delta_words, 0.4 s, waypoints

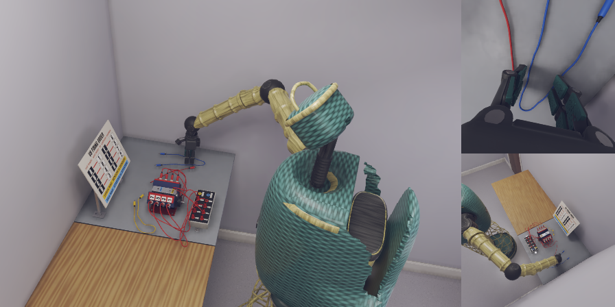R -109 1494 1709, -6 100 1, -10 -1 100, 53. Base. Camera 1534, 5 65 76, 100 -8 0

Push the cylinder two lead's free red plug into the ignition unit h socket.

R right 3 up 1 near 52 ccw 15 tipright 3 open 7 B500500500
